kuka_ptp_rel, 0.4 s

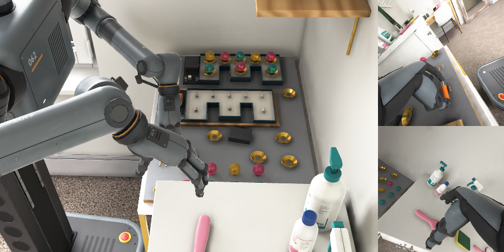R joints 72 111 -58 131 -92 61 -135, 450 -241 1162, -1 -1 -100, 100 1 -1, 96, tips 17 -13 122, 29 106 123, 6 107 125, -18 107 121. L joints -13 52 -28 129 59 -57 -42, 343 165 819, 0 0 -100, -24 97 0, 28, tips 16 -15 124, 26 -75 125, 6 -44 71, -13 -40 63. Torso joints 727. Camera 586 -766 1850, -13 68 -72, 99 15 -3

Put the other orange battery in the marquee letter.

R: PTP_REL {A1 -0.01, A2 -0.15, A3 0.00, A4 -0.01, A5 -0.14, A6 0.06, A7 0.13}
L: PTP_REL {A1 -4.00, A2 5.48, A3 10.06, A4 2.15, A5 10.21, A6 -1.60, A7 -4.43}
L: GRIP(13.1)
L: SET_index({index_x -0.1, index_y 1.2, index_z -0.1})
L: SET_middle({middle_x 0.0, middle_y -0.1, middle_z -3.2})
L: SET_ring({ring_x -0.1, ring_y 0.0, ring_z -3.1})
